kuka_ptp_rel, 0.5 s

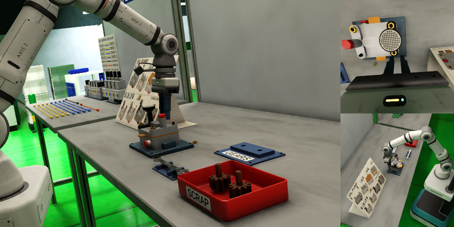R joints -27 33 92 2 63 11, 540 257 85, -14 -3 -99, -26 97 0, 17. Torso joints 442. Camera 355 -971 301, 16 97 -17, 97 -18 -13

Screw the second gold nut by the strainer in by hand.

PTP_REL {A1 1.35, A2 -0.36, A3 0.74, A4 -0.10, A5 -0.39, A6 -1.28}
